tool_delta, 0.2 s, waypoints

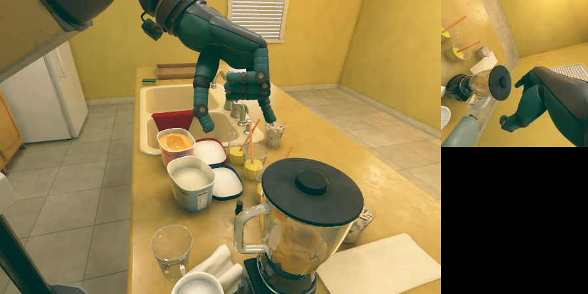R 31 140 295, 15 87 -47, 96 -2 27, 45, tips 15 4 122, 15 91 122, 6 36 87, -9 31 78, -18 32 70. Camera 1480, 2 54 84, 100 -3 0

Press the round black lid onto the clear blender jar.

R500486492501500500501t500499500i500502500m500500500r500500499l500500501
